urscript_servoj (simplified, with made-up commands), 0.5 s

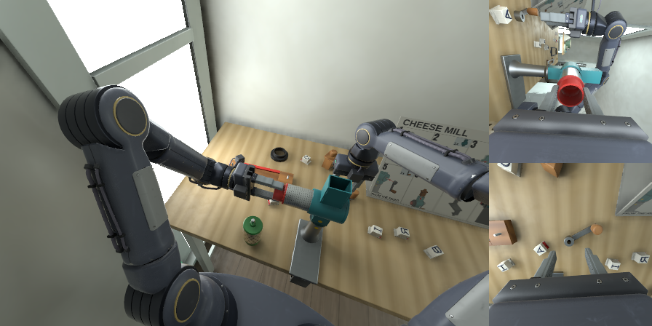R joints 12 43 40 82 -46 77 33, 527 -148 980, 0 0 -100, 8 -100 0, 56. L joints 4 27 -9 123 72 82 -61, 365 48 1069, 0 -100 0, 0 0 100, 46. Torso joints 508. Base. Camera 47 27 1521, 63 23 -74, 35 -94 0
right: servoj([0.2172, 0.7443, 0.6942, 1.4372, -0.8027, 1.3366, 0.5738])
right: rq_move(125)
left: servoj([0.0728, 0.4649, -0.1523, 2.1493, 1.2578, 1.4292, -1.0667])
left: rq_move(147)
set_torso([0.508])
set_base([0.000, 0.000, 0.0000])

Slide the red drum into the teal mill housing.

left: servoj([0.0211, 0.4866, -0.1115, 2.1635, 1.3302, 1.3654, -1.0825])
left: rq_move(170)
